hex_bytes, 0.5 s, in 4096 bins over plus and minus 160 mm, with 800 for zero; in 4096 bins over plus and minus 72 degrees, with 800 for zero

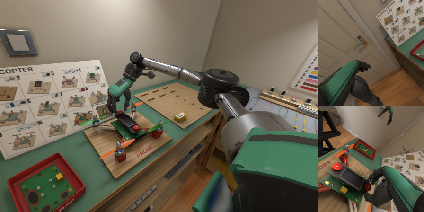R -135 329 476, -1 100 0, -72 -1 -70, 30, tips 15 24 124, 24 69 125, 6 69 125, -10 40 66, -22 39 60. L -464 217 -38, -1 100 0, 71 1 -71, 96, tips 15 12 123, 21 -106 124, 4 -106 125, -13 -107 122, -28 -104 102. Base. Head -46 26. Camera 1303, 5 52 85, 99 -10 0

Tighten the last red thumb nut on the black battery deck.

7FE8078607F68035B6B03800800800800800800800800800800800800800800800800800800800800800000800800800800800800800800800800800800800800800800800800800800
